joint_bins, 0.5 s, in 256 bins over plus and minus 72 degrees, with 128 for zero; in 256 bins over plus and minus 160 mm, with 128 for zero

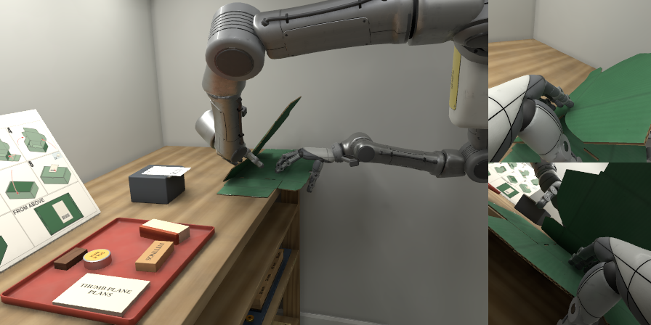R joints -8 19 -18 115 15 -29 1, 562 -217 829, 53 20 -82, 77 29 57, 104, tips 9 -11 133, 26 111 135, 7 113 135, -11 113 131. L joints 83 31 -118 79 45 17 106, 655 -90 920, -43 -61 -67, -84 54 5, 100, tips 9 10 133, 26 -99 138, 7 -113 135, -11 -113 131. Torso joints 778. Base. Camera 125 950 1226, 45 -85 -26, -89 -46 -4

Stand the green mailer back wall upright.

142 134 126 138 130 79 141 222 128 128 128 128 128 128 128 128 128 128 128 128 124 120 119 107 151 156 177 255 128 128 128 127 118 126 128 128 128 128 128 128 128 128 128 128
